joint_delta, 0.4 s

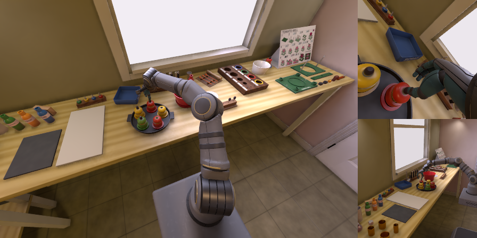R joints -154 -54 -120 68 -61 47 28, 660 77 97, 0 0 -100, 99 13 0, 26, tips 12 21 104, 20 59 105, 5 59 105. Torso joints 494. Base. Camera 11 130 613, 61 -24 -76, -36 -93 0

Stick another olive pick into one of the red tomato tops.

R500501501500500500499504t502496501i500499500m500500500 B500500500
